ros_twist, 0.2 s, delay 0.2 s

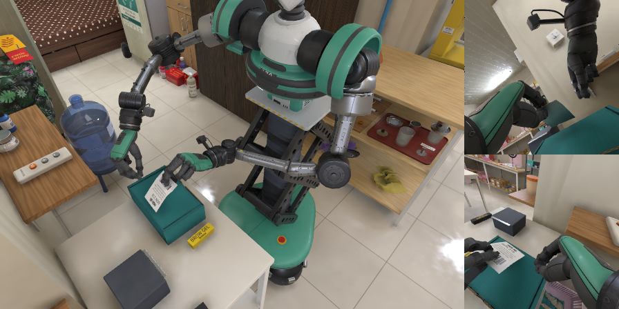R 553 -124 132, -4 41 -91, 99 12 1, 0, tips 15 41 124, 23 51 125, 7 50 125, -10 41 60, -22 40 54. L 511 -24 147, 91 -4 -41, -41 2 -91, 0, tips 15 -41 124, 24 -52 125, 7 -53 125, -10 -43 56, -22 -42 51. Base. Camera 755 507 811, -48 -51 -71, -71 70 -2

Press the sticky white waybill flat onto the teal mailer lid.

right_twist: {linear: {x: 0.000, y: 0.000, z: 0.000}, angular: {x: 0.00, y: 0.00, z: 0.00}}
right_gripper: {position: 0.000}
right_thumb: {thumb_x: 0.000, thumb_y: 0.000, thumb_z: 0.000}
right_index: {index_x: 0.000, index_y: 0.000, index_z: 0.000}
right_middle: {middle_x: 0.000, middle_y: 0.000, middle_z: 0.000}
right_ring: {ring_x: 0.000, ring_y: 0.000, ring_z: 0.000}
right_little: {little_x: 0.000, little_y: 0.000, little_z: 0.000}
left_twist: {linear: {x: -0.007, y: -0.010, z: -0.046}, angular: {x: 0.00, y: 0.00, z: 0.00}}
left_gripper: {position: 0.000}
left_thumb: {thumb_x: -0.005, thumb_y: 0.015, thumb_z: 0.009}
left_index: {index_x: -0.003, index_y: -0.007, index_z: 0.005}
left_middle: {middle_x: 0.002, middle_y: -0.008, middle_z: 0.001}
left_ring: {ring_x: 0.000, ring_y: 0.000, ring_z: 0.000}
left_little: {little_x: 0.000, little_y: 0.000, little_z: 0.000}
cmd_vel: {linear: {x: 0.000, y: 0.000}, angular: {z: 0.00}}
